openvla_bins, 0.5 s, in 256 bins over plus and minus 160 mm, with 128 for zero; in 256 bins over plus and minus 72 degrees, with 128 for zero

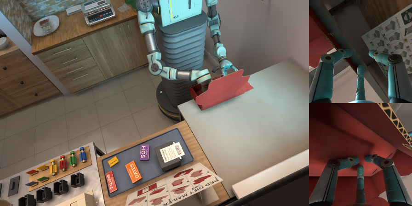R 392 -62 1196, 50 37 78, 79 -56 -24, 19, tips 0 -12 143, 17 10 147, -18 10 147. L 556 -173 1295, 26 92 -29, 8 28 96, 48, tips 0 32 147, 28 -16 146, -28 -16 147. Base. Camera 1802, -16 -55 -82

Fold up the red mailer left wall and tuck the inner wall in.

129 129 128 128 128 128 62 128 121 129 128 128 128 128 128 128 129 130 127 128 128 128 86 128 128 128 128 127 129 128 128 128 128 128 128
